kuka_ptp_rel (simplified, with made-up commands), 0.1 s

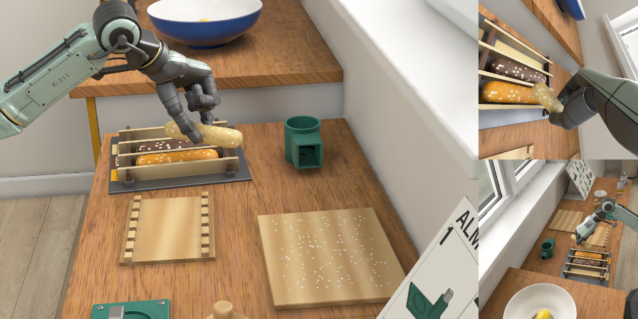R joints 6 6 116 18 -84 -58, 603 2 902, 29 -26 -92, 66 75 0, 15, tips 20 33 149, 20 81 150, 9 54 76, -14 51 67. Torso joints 655. Camera 384 -1215 1433, 21 88 -44, 97 -25 -4

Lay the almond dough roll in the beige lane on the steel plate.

PTP_REL {A1 -1.39, A2 -0.12, A3 0.08, A4 1.77, A5 -0.70, A6 -2.08}
GRIP(0.6)
